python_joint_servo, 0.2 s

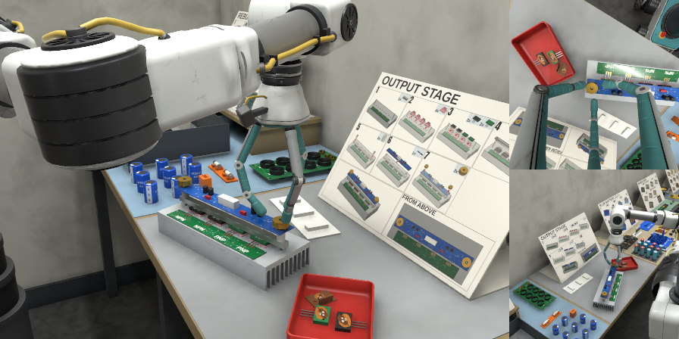R joints 57 93 -42 111 -86 96 124, 399 -444 895, 0 0 -100, 25 97 0, 37, tips 0 -25 199, 22 12 200, -22 13 200. Torso joints 246. Base. Camera -59 -1003 1246, 55 75 -36, 80 -59 0
arm.servo_j([0.995, 1.626, -0.736, 1.944, -1.497, 1.675, 2.159])
arm.gripper.move(0.037)
arm.move_thumb(0.000, -0.025, 0.199)
arm.move_index(0.022, 0.012, 0.200)
arm.move_middle(-0.022, 0.013, 0.200)
torso.move(0.246)
base.move(0.000, 0.000, 0.000)

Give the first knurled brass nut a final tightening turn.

arm.servo_j([1.014, 1.576, -0.696, 2.006, -1.494, 1.737, 1.780])
arm.move_index(0.021, 0.012, 0.200)
